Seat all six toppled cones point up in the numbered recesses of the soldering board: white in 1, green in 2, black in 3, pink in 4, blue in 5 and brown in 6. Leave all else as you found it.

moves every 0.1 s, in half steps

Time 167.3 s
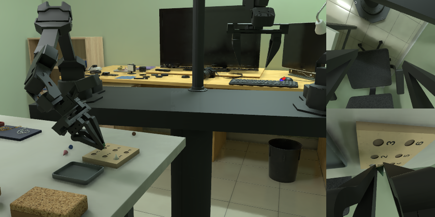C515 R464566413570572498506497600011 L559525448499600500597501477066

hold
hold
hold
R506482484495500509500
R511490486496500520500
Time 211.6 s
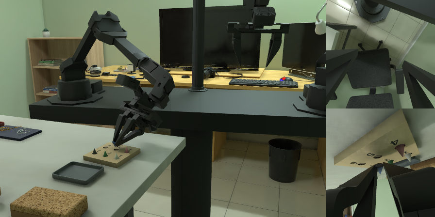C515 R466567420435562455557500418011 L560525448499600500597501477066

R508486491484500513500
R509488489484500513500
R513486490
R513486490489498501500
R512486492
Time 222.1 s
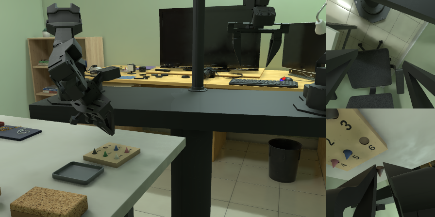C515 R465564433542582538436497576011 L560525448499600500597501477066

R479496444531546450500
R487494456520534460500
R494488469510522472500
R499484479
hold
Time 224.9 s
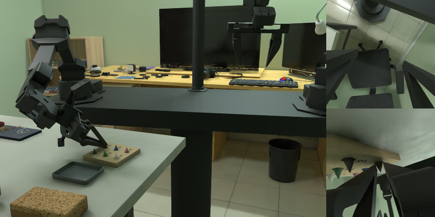C515 R462569426570560538455496589011 L560525448499600500597501477066

R500472490
R500474490494500498497
hold
R498476490493500499500
R498478490493500499503
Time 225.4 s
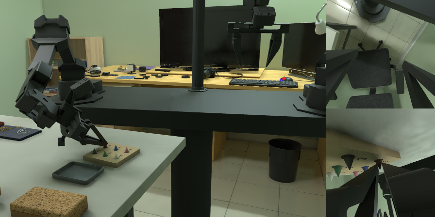C515 R462568426571560538455497589007 L560525448499600500597501477066

hold
hold
R500476490
hold
R502476491494500498511
hold
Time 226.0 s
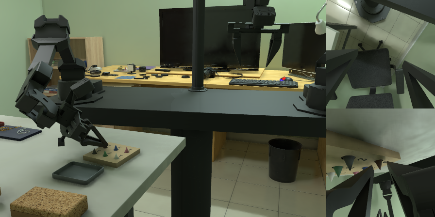C515 R462569426571560538455497589021 L560525448499600500597501477066

hold
hold
R502468491
R503454490
R503444490
R505442488
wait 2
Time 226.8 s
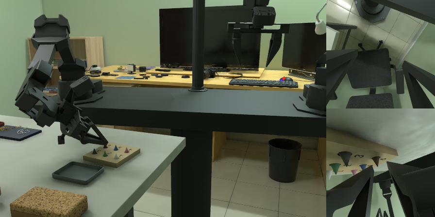C515 R462567427570559539455495589021 L560525448499600500597501477066

hold
R507436485
R507418485
R504392483488502498500
R495372481486504501540
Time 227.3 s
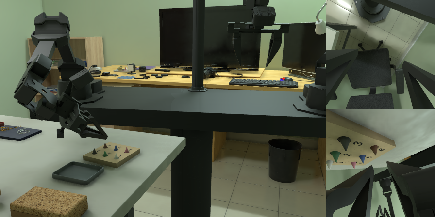C515 R462562426570560539456494589021 L560525448499600500597501477066

R476368472480512512540
R457376462475522524533
R437402448471532535500
R425428440468536541500
R429448441470534540500
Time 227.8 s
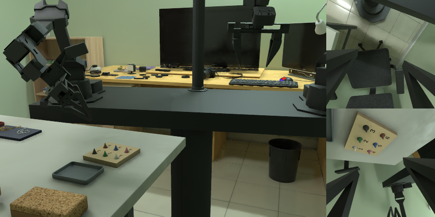C515 R454549419561576521471498596066 L560525448499600500597501477066

R442452447473528532500
R462454461479518522500
hold
hold
hold
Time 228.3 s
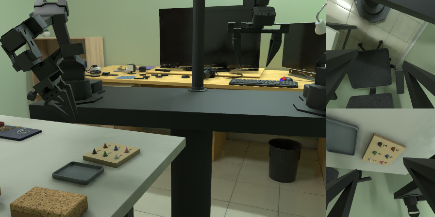C515 R448549415552585511479500598066 L560525448499600500597501477066

hold
hold
hold
hold
hold
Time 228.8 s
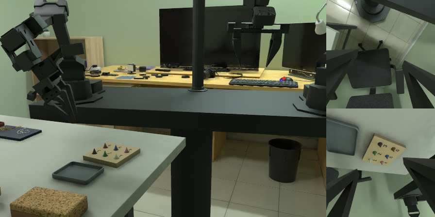C515 R448549415552585511479500598066 L560525448499600500597501477066

hold
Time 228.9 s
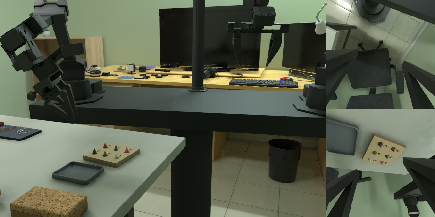C515 R448549415552585511479500598066 L560525448499600500597501477066

hold
hold
hold
hold
hold
hold
hold
hold
hold
hold
hold
hold
hold
hold
hold
hold
hold
hold
hold
hold
hold
hold
hold
hold
hold
hold
hold
hold
hold
hold
R497454487488502498500
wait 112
R499460492
done
